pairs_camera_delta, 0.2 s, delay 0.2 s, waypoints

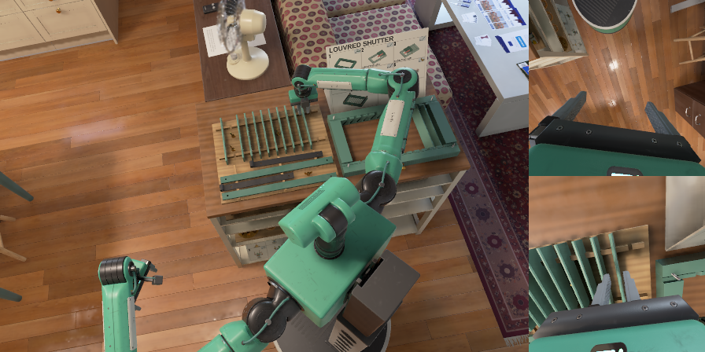R 166 -277 1728, 10 47 88, 98 -18 -2, 24. L -367 345 1254, 10 46 88, -30 86 -42, 110. Base. Camera 1504, -10 -46 -88

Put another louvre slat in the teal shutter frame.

R: position x=+2 y=+6 z=+12 rotation rx=+0.1 ry=-0.8 rz=+0.4 | L: position x=+0 y=+0 z=+0 rotation rx=+0.3 ry=+0.2 rz=+0.4 | base forward=+0 left=+0 turn_left=+0.0
